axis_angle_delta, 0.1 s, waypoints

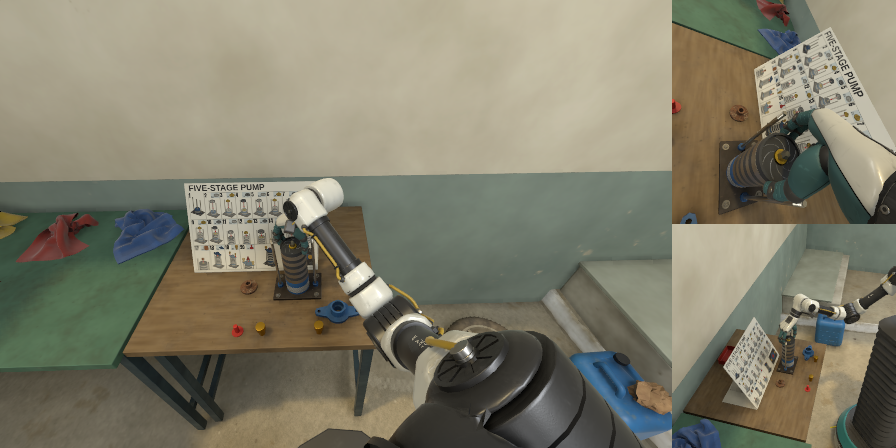R 554 -342 194, -2 0 -100, 96 27 -2, 66, tips 15 7 124, 24 88 125, 6 88 125, -10 43 56, -22 42 51. Base. Head -42 41. Camera 55 -61 756, 57 -50 -65, -67 -75 0

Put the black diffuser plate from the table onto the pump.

position: 0.0 0.0 0.0; gripper: 8.2; thumb: 0.0 -1.0 0.0; index: 0.0 1.0 0.0; middle: 0.0 0.9 0.0; ring: 0.0 -0.1 0.1; little: 0.1 -0.1 0.1
base: 0.0 0.0 0.0
head: 0.8 0.0
